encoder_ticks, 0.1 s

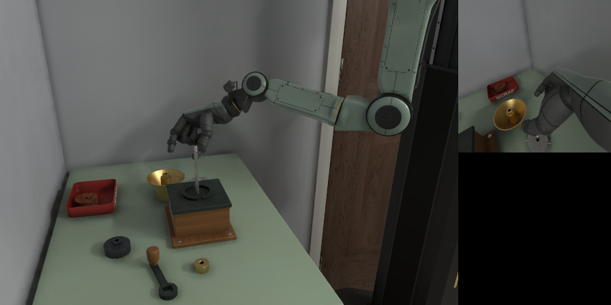R joints 41 -6 107 29 -55 20, 543 -218 103, 53 40 -75, 60 -80 0, 45, tips 20 12 149, 20 100 150, 8 53 89, -13 49 80. Torso joints 726. Camera 704 761 504, -26 -89 -38, -96 28 0
2513,1982,3266,2373,1418,2275,45,20,12,149,20,100,150,8,53,89,-13,49,80,726

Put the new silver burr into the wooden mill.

2586,1944,3268,2459,1396,2160,45,20,12,149,20,101,150,8,53,89,-13,49,80,726
